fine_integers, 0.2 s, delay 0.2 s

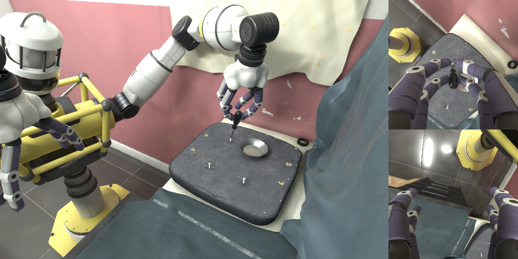R 479 -83 218, 0 0 -100, -58 81 0, 202, tips 29 -117 235, 29 116 235, -29 116 235, -29 -116 235. L 637 592 230, -24 14 -96, 52 85 0, 11, tips 29 19 235, 29 -18 235, -29 -22 235, -29 24 235. Camera 1106 -32 672, -62 53 -58, 65 76 0
47865,-8283,21812,9604,-29911,-15,20170,2948,-11663,23464,2948,11641,23470,-2948,11642,23470,-2948,-11641,23470,63747,59246,23013,-7734,-27598,-1074,1123,2948,1853,23478,2948,-1831,23480,-2948,-2173,23478,-2948,2370,23527

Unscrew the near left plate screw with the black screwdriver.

47889,-8261,21777,9605,-29908,-4,20170,2948,-11659,23465,2948,11634,23473,-2948,11634,23473,-2948,-11634,23473,63293,57351,22468,2831,-28739,-2064,1180,2948,1896,23431,2948,-1847,23489,-2948,2609,20913,-2948,-2598,20904
